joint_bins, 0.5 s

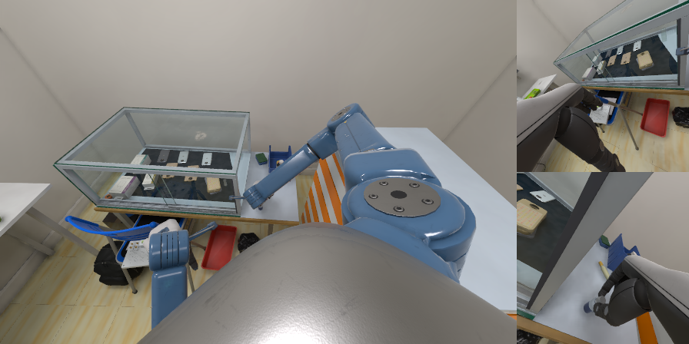R joints 66 62 -118 110 21 -79 133, 553 -494 76, 0 -11 -99, 58 -81 9, 3, tips 21 49 176, 22 85 178, 9 62 100, -14 57 89, -30 56 80. L joints 2 -4 -42 126 -26 -99 30, 507 -56 257, 0 0 -100, -100 0 0, 136, tips 21 15 175, 30 -148 177, 6 -149 178, -18 -150 173, -40 -147 146. Torso joints 361. Camera 114 -60 936, 51 -48 -71, -69 -72 0

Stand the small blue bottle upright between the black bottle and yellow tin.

150 150 130 153 138 119 109 0 128 128 128 128 128 128 128 128 124 128 129 123 128 129 125 128 128 128 128 128 127 128 255 128 128 128 128 128 128 128 128 128 128 128 128 128 128 128 127
